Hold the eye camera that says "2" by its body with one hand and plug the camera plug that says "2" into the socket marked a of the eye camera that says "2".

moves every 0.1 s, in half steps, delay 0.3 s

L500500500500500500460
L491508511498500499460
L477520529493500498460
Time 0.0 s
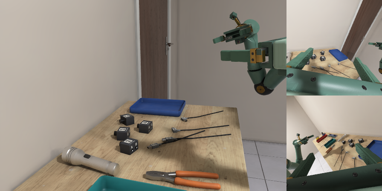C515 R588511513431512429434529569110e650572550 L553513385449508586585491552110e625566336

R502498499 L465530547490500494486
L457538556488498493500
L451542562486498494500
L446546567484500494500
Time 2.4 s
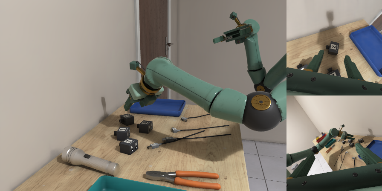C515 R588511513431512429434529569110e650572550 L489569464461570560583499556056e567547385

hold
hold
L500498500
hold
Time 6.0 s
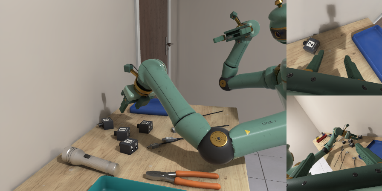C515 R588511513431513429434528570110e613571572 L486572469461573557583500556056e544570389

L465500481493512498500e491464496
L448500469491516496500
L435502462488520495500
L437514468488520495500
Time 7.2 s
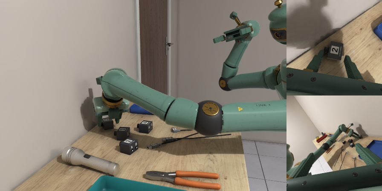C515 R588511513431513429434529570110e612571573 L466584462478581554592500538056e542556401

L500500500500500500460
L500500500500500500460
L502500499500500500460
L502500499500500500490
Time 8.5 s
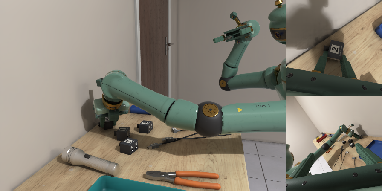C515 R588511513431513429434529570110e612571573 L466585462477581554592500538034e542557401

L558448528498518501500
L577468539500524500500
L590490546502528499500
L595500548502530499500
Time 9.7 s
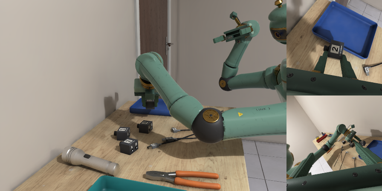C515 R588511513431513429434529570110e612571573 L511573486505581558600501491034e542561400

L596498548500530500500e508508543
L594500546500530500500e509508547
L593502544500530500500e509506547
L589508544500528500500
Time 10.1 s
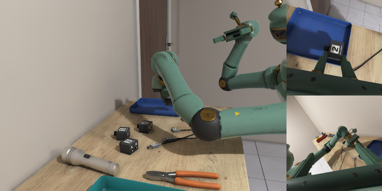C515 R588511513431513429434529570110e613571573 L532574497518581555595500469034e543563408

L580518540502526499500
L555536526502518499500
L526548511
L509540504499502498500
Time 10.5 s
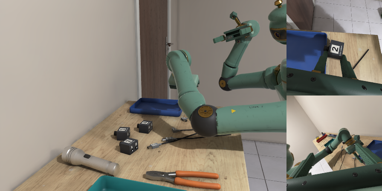C515 R588511513431513429434529570110e612571573 L549575506528582550587500451034e545563416

L504526499499500498516
L502512499500500500500
hold
hold
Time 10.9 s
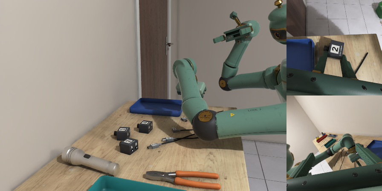C515 R588511513431513429434529570110e612571573 L557584510533581548583499444034e547570418

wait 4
L501496498
hold
hold
hold
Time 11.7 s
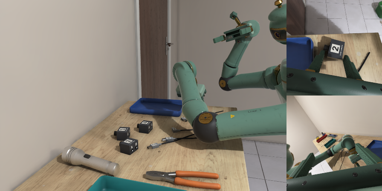C515 R588511513431513429434529570110e612571573 L557585510533581548583500444050e547570418

R498506499502494501460 L499474496
R495514497505486505460 L495450491
R493518496507484504465 L485434475501492502500
R491520496509486504500 L476432459500484500500e488472470
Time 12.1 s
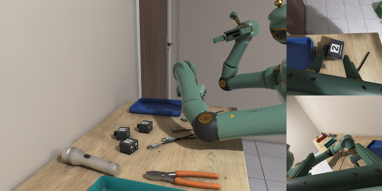C515 R588511513432513428433528569098e612572572 L557583510533581548583500444050e547569418

R490520494511482503500 L467448443500474500500e487490452
R490524494511478503500 L463470434500466500500e488504435
R486528496512478505500 L459482428500464500500e490508428
R487528497512478505500 L457484427501464502482e495506429
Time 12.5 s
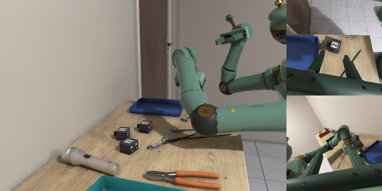C515 R586515512440515422425522562063e612576571 L553570503528581551587500451050e545563415

R489530497512476505500 L460484430500464500500
R489530497514476506500 L463486434500464500500
R487530497514478504500 L464490439500464500500
R487528497514478504500 L466492445500464500500
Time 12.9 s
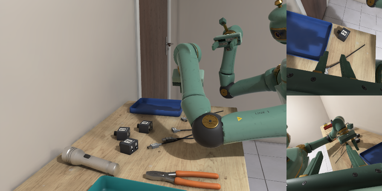C515 R583522512456521413413513548063e613582569 L542566486511581558598501481032e543564396

R489528497514476504500 L470496450500464500500
R489528497512476505500 L473498456500464500500
R487528499512478505500 L476500459500464500500
R487530499514478504500 L477502461499464502500
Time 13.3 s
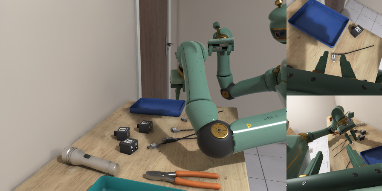C515 R580528511469528409406506534063e614582569 L536564475496580559600501505032e543564387

R487530499514478506500 L478502465499464502500e506502478
R489530499514476504500 L480502466500464500500
R489530499514476504500e492486502 L483506467500464500500
R487528499512478505500 L481508470500464500500e504488476
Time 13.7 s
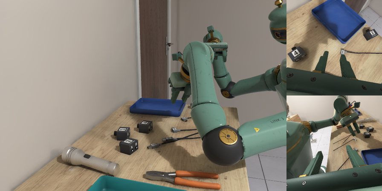C515 R577536511486537408401499515063e615580570 L529565465477580555593502536032e545565377

R487528499512478505500 L482506472500462500500e503476472
R488528501514476506500 L484506471501462502500e504466470
R488530501514476506500 L486506471501464502500e506464469
R486530502514478504500 L486506471500464500500e504468478
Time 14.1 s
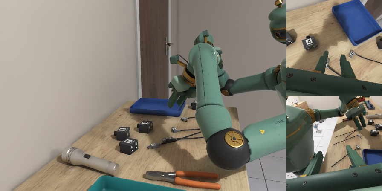C515 R574542511501545411400495496063e613577571 L525566458463580547579501561032e546562372

R486528502514478504500 L486508471500464500500e503468482
R486528502512476507500 L486508471500464500500e505464482
R488530501512476507500 L485506469500464500500e506460486
R488528503514478506500 L487506468500464500500e505460488
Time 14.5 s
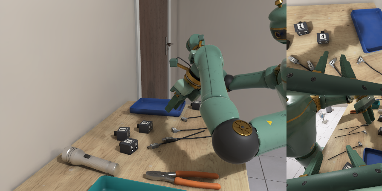C515 R570549511516554417403493477063e611570572 L521568451451580535559502580032e547555367

R487530504514478506500 L488508470500464500500e504460493
R486530502514476504500 L486508471500464500500e505458495
R486528502514476504500 L488506470501464502500e505458496
R486528502512478507500 L489506468501464502500e505460503
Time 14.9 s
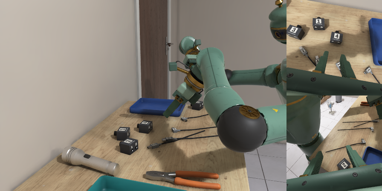C515 R567556512527562427409491459063e608563571 L518570445443579520535501594032e548546364

R485528504512478507500 L489506468500464500500e505458505
R485528504514476506500 L489506470500464500500e505460509
R487528504514476506500e484452488 L489506470500464500500e505462511
R487528504512478507500e486452487 L489506470500462500500e503462512
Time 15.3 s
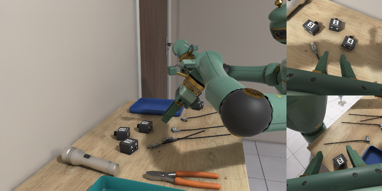C515 R564562512536569437417492444063e605558570 L515572439439579506511501599032e549540364

R485526504512480505500e487456485 L489506470500462500500e508462512
R487522504512480505500e484460482 L490506472500464500500e504470513
R488518503510482506500e487470483 L492506471500468500500e503478512
R490516503507486504500e487478485 L493506475500472500500e503480512
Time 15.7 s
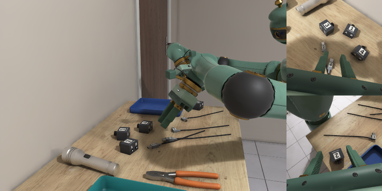C515 R561568513543576451429495430063e602548567 L513574432440579489483501598032e550531366

R492514502507488504500e487482485 L495504481501474502500e501486510
R492514502507488504500e492482486 L498502484500480500500
R496508501505492503500 L499500490500490500500
hold
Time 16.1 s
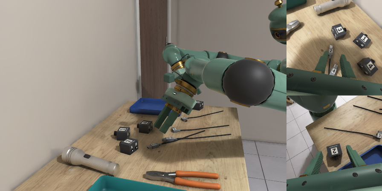C515 R558573514547580463439498420063e598540562 L510575426444579474458500591032e551525369

hold
hold
hold
hold
R502498499
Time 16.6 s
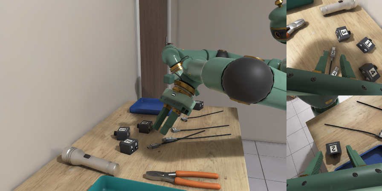C515 R557575515547582466442499418063e597539561 L510576424445579471454500589032e551525369

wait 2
R509514495 L495516497e499502502
R516532491 L490532493e498506501
R516540491 L489538491e498510499
R514536492 L490536493500500500500e495518497
R512530492500502500500 L492528494
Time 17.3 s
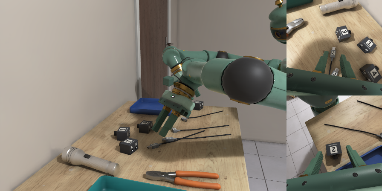C515 R558577514547582466442499418063e598540562 L509578424445579471454500589032e551525369

R510524493 L494520493
L497510497
L499502498
hold
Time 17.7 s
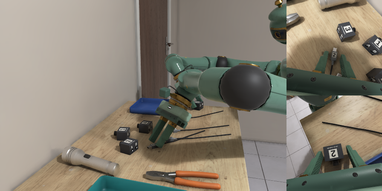C515 R561585512547582466442500419063e599548565 L507586422445579471454500589032e550529368

R500500500500500500460 L499502498500500500468
R500500500500500500460
R500500500500500500460
R502500499500500500490
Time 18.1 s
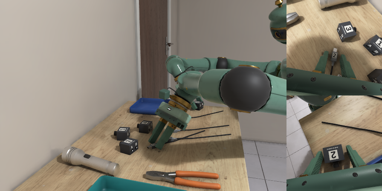C515 R562585512547582466442499419049e599548565 L507586422445579471454500589031e550529368

R501500498500500500490
R499500498500500500490
hold
hold
hold
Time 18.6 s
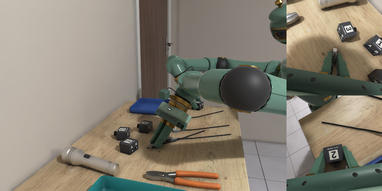C515 R562586512547582466442500419044e599548565 L507586422445578471454500589014e550529368

hold
R501488498 L496494478
R501478496 L493486452
R500464494500502500500 L490482426
R499458490500504500500 L489482410
R495458476500508500500 L487466410
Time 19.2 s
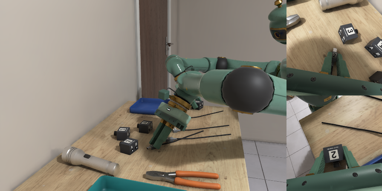C515 R561583511547582466442499419044e599547564 L505585417445579471454500589014e552529363

R492464463500514500500 L489450422500504500500
R489478453500518500500 L493454454498516501500
R485492448500520500500 L496470487498528501500
R485498446498522501500 L498486507500534500500
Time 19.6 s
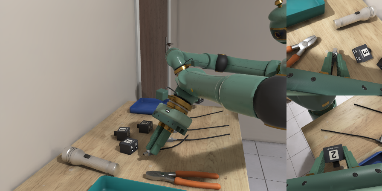C515 R560575507544582463436500423044e598544562 L503578399445579473455500589014e562531347

R485498446498522501500 L497494513501538502500
R487498446498520501500 L500498515501538502500
R485498446500520500500 L500500515500536500500
R485498446500520500500 L500500515500536500500
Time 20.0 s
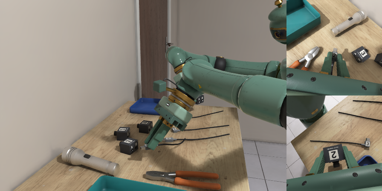C515 R557574495538582457425500434044e594548558 L502574398440579486478501598014e567533341

R485500448498522501500e485528475 L502500514500538500500
R485500448498522501500 L502498514502538499500
R485498446500520500500 L502498516502538499500
R485498446501520502500 L502500516500536500500
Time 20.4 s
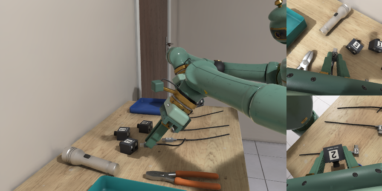C515 R553574483531581451416500446044e590553552 L502574401438579503507501600014e571537336

R487498446499522502500 L502500514500536500500
R485500448498522501500 L504498513500538500500
R485498448500520500500 L504498513501538502500
R485498448500520500500 L506500513502536501500
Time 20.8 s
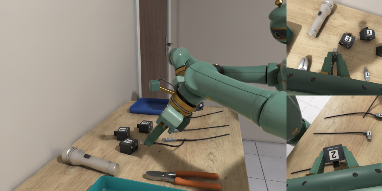C515 R550574471523582447408500461044e587556546 L502575405442579520534501594014e573540334

R485498448499520502500 L505500511502536499500
R485498448499522502500 L509498510500538500500
R485498448500522500500 L510498507500538500500
R485498448500520500500e487512460 L514500504500536500500
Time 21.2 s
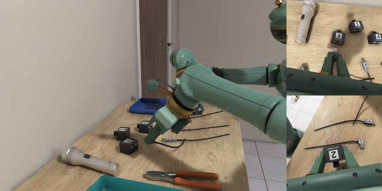C515 R547574461516582444404500473044e584557540 L502575407449579535556501583014e575541332

R485500448498520501500 L516500504500536500500e503498497
R485500448498522501500 L518500503500538500500e501494498
R485496448501520502500 L521498500500538500500
R484498449501520502500 L522500496500536500500
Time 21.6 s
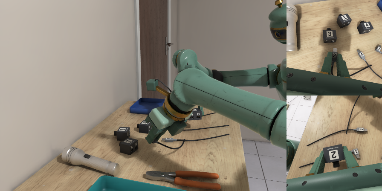C515 R543574448506581442400501491044e581560530 L505575409462579549580501561014e576542331

R484498449501522502500 L522500496500536500500
R486498450498522501500 L526498495500538500500
R486498450498520501500 L529500492500538500500
R484500450501520502500 L530500489500538500500
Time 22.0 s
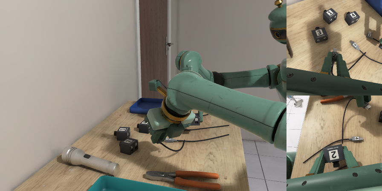C515 R539574436496582442400500507044e579559521 L509575409477579557593501536014e577542331

R486502450501520502500 L530500488500538500500
R488516458500518500500 L530500488498536501500
R491530467500514500500 L530500488498536499500
R495534481499508502500 L530502488499538498500
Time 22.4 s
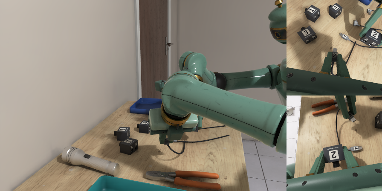C515 R536574425487582444403500523044e579558512 L516575406495579562600501508014e577543331

R497532490499504502500 L531504491500536500500
R499526496500502500500 L528520503500530500500
R501518498e501502504 L525536514500524500500
R502514499 L517542518
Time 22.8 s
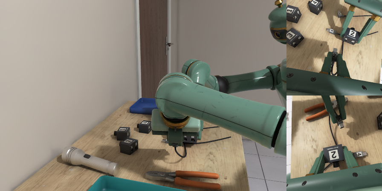C515 R534582420482581444404500530044e579562508 L522576404512579560598500480014e576543332

R501510502 L511536518500504500500
L505520511
L501506504
R501508502
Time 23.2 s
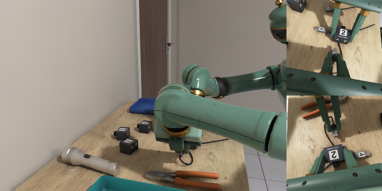C515 R534584419482581444405499530044e579563508 L526585407519579559595500469014e574544333

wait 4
L499498502
hold
hold
hold
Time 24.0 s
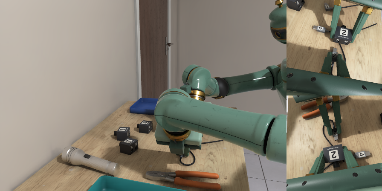C515 R534584419482581444404499530044e579563509 L526585408519579559595500469014e574544333

R501492502 L498496501
R498480501501502498500 L494492500500502500500
R486482496500506500500 L483490499500506500500e485484513
R475488491500508500500 L473490499500508500500
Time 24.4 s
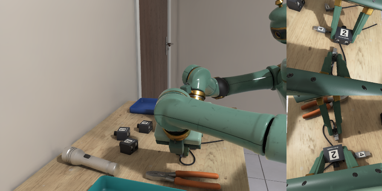C515 R534584420482581445405499530044e579562509 L526585408519579559595500469014e573544333

R464494489500510500500 L463492500498510501500
R459498489501512502500 L458496499498510501500
R462502490499514502500 L460498499501510502500
R466504491498512501500e502482479 L466498499501510502500
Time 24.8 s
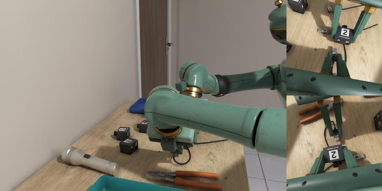C515 R530581418481582446406500534044e579560506 L521584408522579558594500465014e570542336

R478504494500508500500 L477498500
R489504497501504502500 L487500499500504500500
L496500499500502500500
R498500501
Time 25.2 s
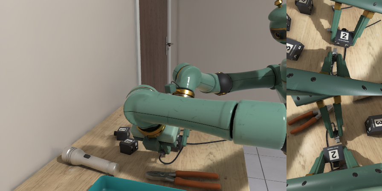C515 R521582416476582447409501542044e579556499 L513583408526579556591500458014e563540343

hold
hold
hold
hold
